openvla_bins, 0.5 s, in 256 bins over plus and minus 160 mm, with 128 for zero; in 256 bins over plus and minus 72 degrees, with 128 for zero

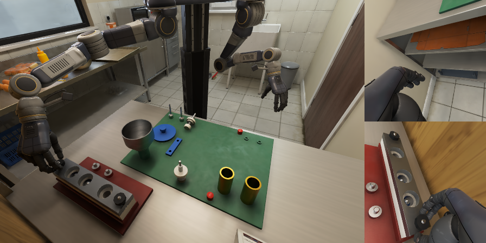R -394 126 521, 6 78 62, 30 58 -76, 31, tips 15 24 124, 24 71 126, 6 70 125, -9 40 65, -21 39 59. L 459 -98 863, 3 72 69, -26 -66 70, 96, tips 15 12 123, 21 -106 124, 4 -106 125, -13 -107 122, -28 -104 102. Base. Camera 1321, -6 -78 -63

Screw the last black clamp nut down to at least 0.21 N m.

128 128 128 128 123 124 14 131 153 117 126 112 123 128 118 122 128 128 125 128 128 125 128 128 128 128 128 128 255 128 128 128 128 128 128 128 128 128 128 128 128 128 128 128 128 128 128
